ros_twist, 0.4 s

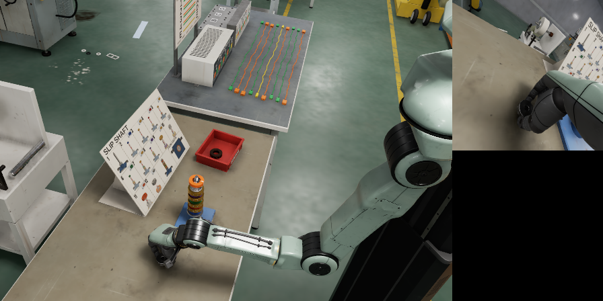R 528 -353 820, 0 0 -100, 39 -92 0, 22, tips 19 28 149, 20 84 150, 8 52 90, -13 49 79. Base. Camera 751 375 1967, -37 -65 -66, -90 43 8

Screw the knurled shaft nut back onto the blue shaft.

twist: {linear: {x: 0.000, y: -0.001, z: 0.034}, angular: {x: 0.00, y: 0.00, z: 0.02}}
gripper: {position: 0.005}
thumb: {thumb_x: 0.003, thumb_y: 0.039, thumb_z: -0.007}
index: {index_x: 0.004, index_y: -0.035, index_z: -0.008}
middle: {middle_x: 0.000, middle_y: 0.000, middle_z: -0.015}
ring: {ring_x: 0.000, ring_y: 0.000, ring_z: -0.013}
cmd_vel: {linear: {x: 0.000, y: 0.000}, angular: {z: 0.000}}
